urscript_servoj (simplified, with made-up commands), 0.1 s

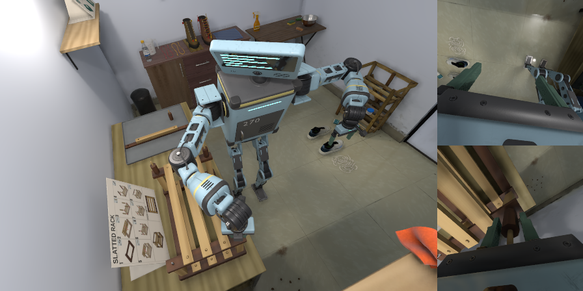R joints 107 39 -83 68 88 -97 -133, 592 -313 263, 0 0 -100, 30 95 0, 38. L joints 116 101 -116 135 -103 80 -145, 261 435 136, 0 0 -100, 0 -100 0, 110. Torso joints 481. Base. Camera 810 -379 1084, -63 12 -77, 29 95 -9
right: servoj([1.8735, 0.6734, -1.4550, 1.1859, 1.5372, -1.6986, -2.3205])
right: rq_move(167)
left: servoj([2.0295, 1.7709, -2.0254, 2.3501, -1.7901, 1.3974, -2.5369])
left: rq_move(0)
set_torso([0.481])
set_base([0.000, 0.000, 0.0000])

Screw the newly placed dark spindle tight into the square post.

right: servoj([1.8848, 0.6756, -1.4767, 1.1880, 1.5516, -1.6877, -2.6432])
right: rq_move(197)
left: servoj([2.0291, 1.7711, -2.0263, 2.3499, -1.7906, 1.3967, -2.5370])
